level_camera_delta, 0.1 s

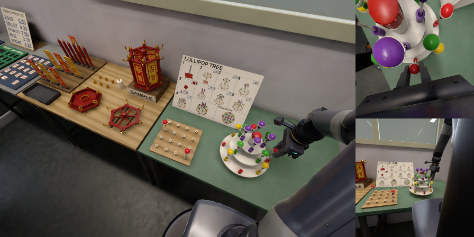R 406 615 299, -12 99 5, 42 1 91, 25. Base. Camera 757, 0 80 61, 100 0 0

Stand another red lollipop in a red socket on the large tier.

R500513500500500500494 B500500500
